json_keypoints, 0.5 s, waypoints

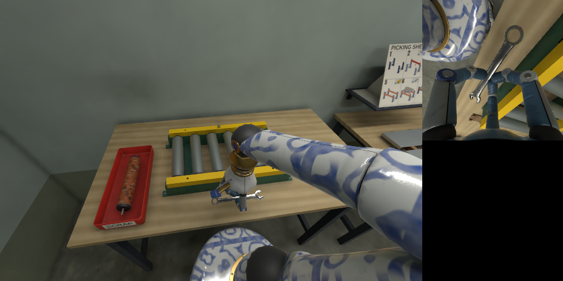R 274 19 104, 0 0 -100, 100 -1 0, 6, tips 0 -19 134, 6 3 132, -6 3 132. Base. Camera 19 138 619, 71 -10 -70, -14 -99 0
{"arm": {"points": [274.2, 19.5, 223.9, 261.0, 19.6, 104.0, 286.6, 19.3, 103.9], "thumb": [0.0, -19.1, 134.1], "index": [5.6, 2.9, 131.7], "middle": [-6.1, 3.4, 132.1]}, "base": [0.0, 0.0, 0.000]}

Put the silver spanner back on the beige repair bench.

{"arm": {"points": [274.5, 20.1, 181.5, 262.7, 19.7, 61.7, 282.7, 19.4, 61.4], "thumb": [0.0, -12.1, 129.0], "index": [-1.4, -0.6, 126.9], "middle": [1.1, -0.7, 127.0]}}
